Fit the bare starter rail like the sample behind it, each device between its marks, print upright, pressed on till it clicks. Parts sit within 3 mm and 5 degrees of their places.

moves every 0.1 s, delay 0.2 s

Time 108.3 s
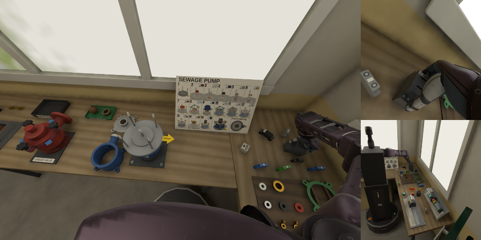C557 R649652312500600499591500459053t513495605i513583606m505537562r491534555l482533550e606571268

Rt500512500i500491499
hold
Rt500510500i500492499
Rt500509500i500490500
Rt500510500i500488500
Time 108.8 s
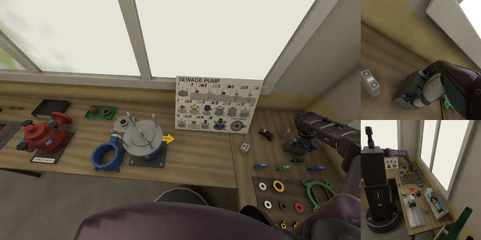C557 R649652312500600500591500459038t513505605i513574605m505537562r491534555l482533550e606571268

Rt500499500i500499500
Rt500505500i500495500m500500499
Rt501511499i501490499m500500497r500500498l501500498
Rt501515498i501487498
Rm500500497r500500498
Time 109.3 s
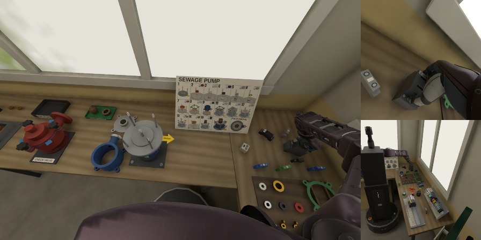C557 R649652312500600500591500459033t513508605i513569606m505537561r491534555l482533550e606571268

R499493500t501516498i501484498m500500497r500500498l501500498
R499482500r500500498
R498470500501499500500m500500497r500500498l500500498
R496460499501497500500
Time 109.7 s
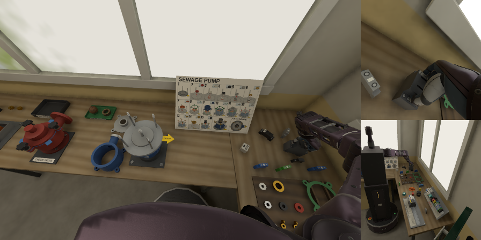C557 R649651312500600499591500459031t513509605i513568605m505537557r492534552l483533547e606571268

R495459499500493500500m500500498r500500498l500500498
R494466500500487500500m500500498r500500498
R492475500500482500500
R489481501500480500500t500516498m500501498r500501498l500501499
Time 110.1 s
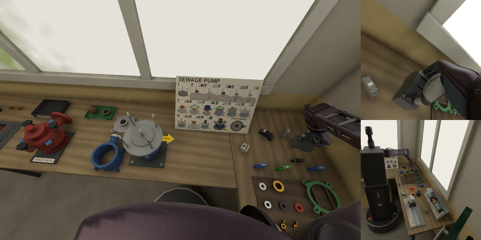C557 R648636312500600500594500465031t513509605i513568605m505537555r492534550l482533545e610563262

R486485501500480500500
R484490502500480500500
R483494502500480500500
R483496500500480500500
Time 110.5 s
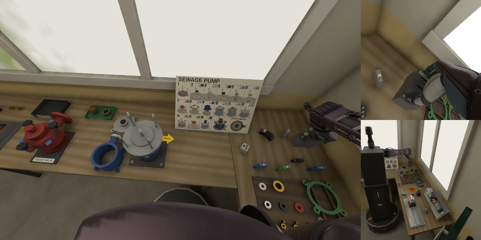C557 R644630313500600500600500491032t512509605i513568605m505538552r492535548l482534544e614559253

R484498498500481500500
R484498497500481500500
R484499497500480500500
R484498496500480500500
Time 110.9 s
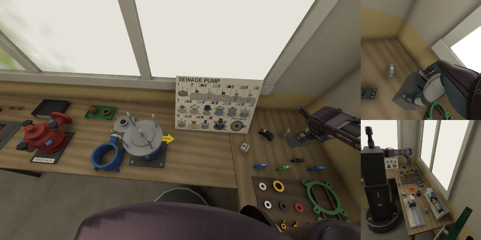C557 R638629313500600500598500519032t512509605i513568605m505538552r492535548l482534544e616557247

R485498496500480501500
R485498495500480501500
R486499495501480500500
R485499495501480500500
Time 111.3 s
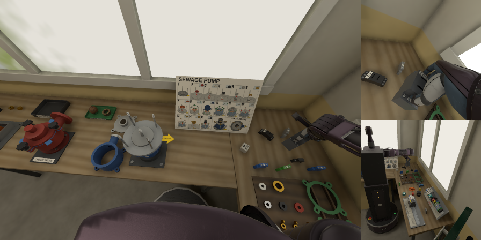C557 R632629312500600500589500545032t512509605i513568605m505538552r492535548l482534544e617556240

R486498495500481500500
R486498495500481500500
R486498495500480500500
R486499494500480500500
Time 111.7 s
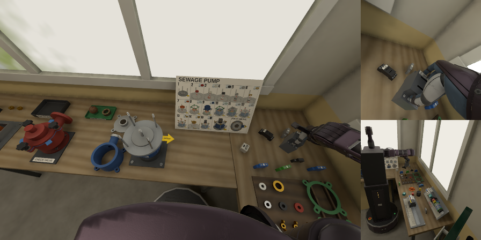C557 R626629310500600500574500568032t512509605i513568605m505538552r492535548l482534544e617555234

R486498494500480500500
R486498494500480500500
R486498495500481500500
R486499495500481500500
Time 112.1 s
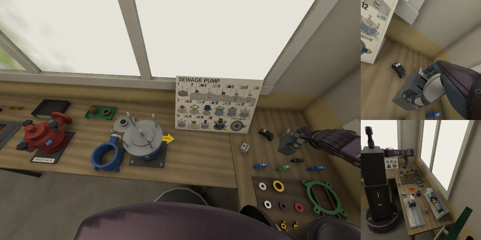C557 R621629308500600500552500585032t512509605i513568605m505538552r492535548l482534544e617553229

R486499494500480500500e499499491
R486499494500480500500e499499491
R485499493500480501500e499499493
R485498493500480501500e499498495
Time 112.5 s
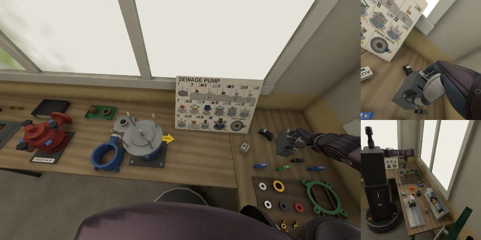C557 R616629305501600500527500596032t512509605i513568605m505538552r492535548l482534544e617552225

R485498494500480500500e499498496
R485499494500480500500t502516498r500501499l500501499e500499496
R484499493500480500500
R484499492500480500500
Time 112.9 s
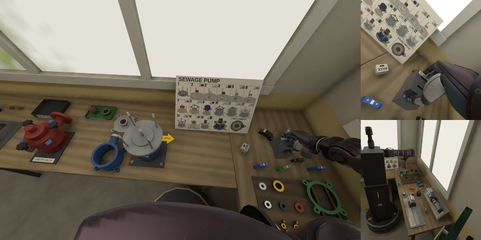C557 R611629303500600500500500600032t512509605i513568605m505538552r492535548l482534544e617552222

R483498493501480500500
R482499493501480500500
R481499492500480499500
R481499491499482499500
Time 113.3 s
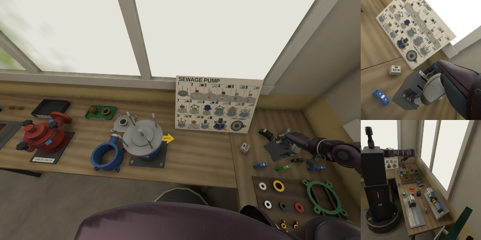C557 R605629300500600501473499596032t513509605i513568605m505538552r492536547l482535543e616551221

R482498493500484500500
R485499494500487500500
R489499496500492500500
hold
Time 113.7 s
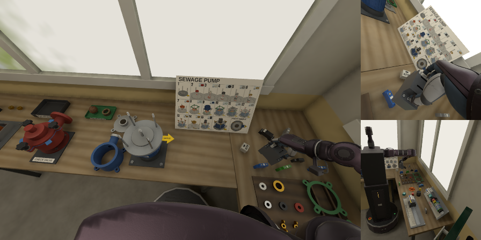C557 R598629297500600501451499587032t513509605i513568605m505538552r492536547l482535543e616551221

R498498499500499500500
hold
hold
hold
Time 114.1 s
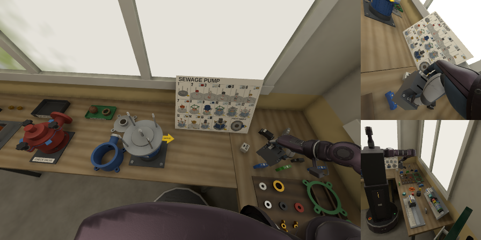C557 R596629296500600501446500584032t513509605i513568605m505538552r492536547l482535543e616551221

B496499497
B490497492
B481496485
R499498497 B473494478
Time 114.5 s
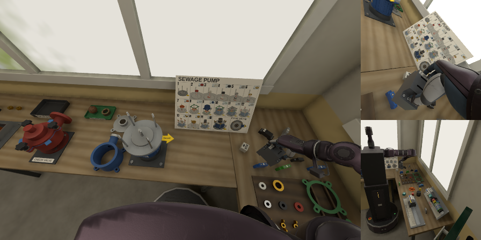C557 R597629296500600500446500584032t513509605i513568605m505538552r492536547l482535543e617551221

Rt499516498 B466493472
B459491467
B453491461
B447490456
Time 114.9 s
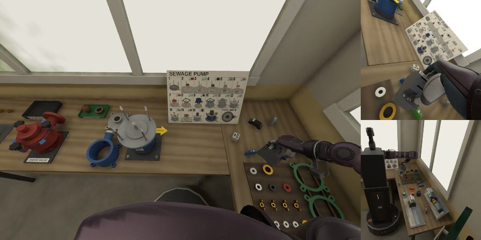C557 R596629296500600500447500585031t513509605i513568606m505538552r492536547l482535543e616551224

B442489452
Rt502516498 B438488450
B434487446
B432487444
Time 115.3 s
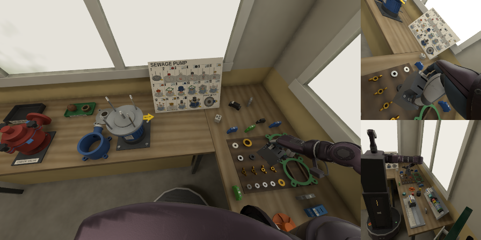C557 R596629296500600500447500585031t512509605i513568606m505538552r492536547l482535543e616551226

B430487442
B429487442
B429487442
B430487442
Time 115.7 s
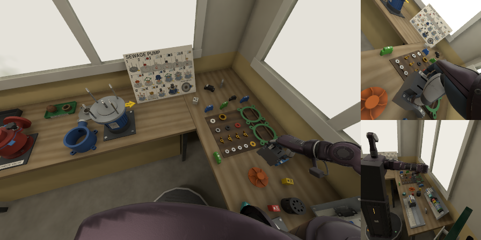C557 R596629296500600500447499585031t512509605i513568606m505538552r492536547l482535543e615551227

B431487444
B434488446
B438488449
B442489452
